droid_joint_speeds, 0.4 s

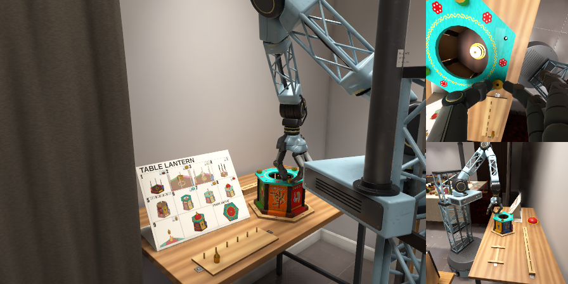R joints -65 41 -61 139 66 39 101, 470 101 980, 1 0 -100, -86 -50 -1, 20, tips 0 -21 176, 30 95 176, 0 22 179, -30 94 176. Torso joints 602. Base. Camera -551 699 1377, 94 -26 -21, -27 -96 -2

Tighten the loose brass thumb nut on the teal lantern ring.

[0.24, -0.23, 0.32, 0.00, -0.29, -0.26, -1.48, 0.82, 0.000, -0.014, -0.001, 0.000, 0.000, 0.000, 0.000, 0.013, -0.001, 0.000, 0.000, 0.000, 0.002, 0.000, 0.000, 0.000]
